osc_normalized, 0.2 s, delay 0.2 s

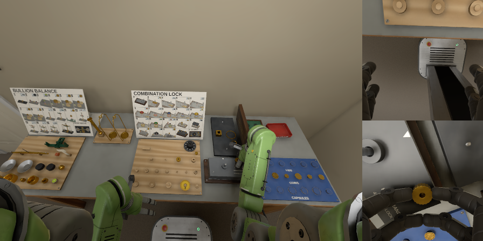R 409 -297 71, 0 0 -100, 92 -40 0, 19, tips 19 -18 130, 18 18 131, -18 7 127, -18 -7 127. L 188 187 121, 0 0 -100, 0 -100 0, 126, tips 18 74 147, 18 -74 147, -18 -74 147, -18 74 147. Base. Camera 105 1 813, 61 2 -79, 2 -100 0

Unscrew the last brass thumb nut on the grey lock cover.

[0.046, 0.017, 0.006, 0.003, -0.010, 0.713, 0.91, 0.000, 0.000, 0.000, 0.000, 0.016, 0.007, 0.000, 0.010, 0.004, 0.000, -0.008, 0.003, 0.000, 0.000, 0.000, 0.000, 0.000, 0.000, -1.00, 0.000, 0.000, 0.000, 0.000, 0.000, 0.000, 0.000, 0.000, 0.000, 0.000, 0.000, 0.000, 0.000, 0.000, 0.000]
